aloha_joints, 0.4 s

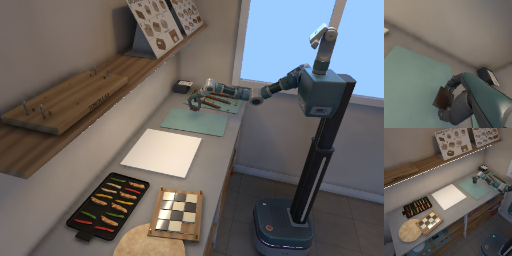R joints 44 21 -14 64 4 -74 37, 713 -318 88, 1 1 -100, 84 -55 0, 47, tips 15 15 124, 24 77 125, 6 77 125, -10 41 58, -21 40 52. Torso joints 795. Base. Camera 652 1414 1009, 4 -84 -53, -100 -6 3
[0.774, 0.361, -0.252, 1.113, 0.072, -1.290, 0.641, 0.49, 0.015, 0.015, 0.124, 0.024, 0.077, 0.125, 0.006, 0.077, 0.125, -0.010, 0.041, 0.058, -0.021, 0.040, 0.052, 0.795, 0.000, 0.000, 0.000]

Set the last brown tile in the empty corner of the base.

[0.813, 0.319, -0.267, 1.178, 0.001, -1.439, 0.730, 0.34, 0.016, 0.029, 0.123, 0.023, 0.069, 0.124, 0.006, 0.071, 0.124, -0.011, 0.042, 0.057, -0.021, 0.041, 0.051, 0.795, 0.000, 0.000, 0.000]
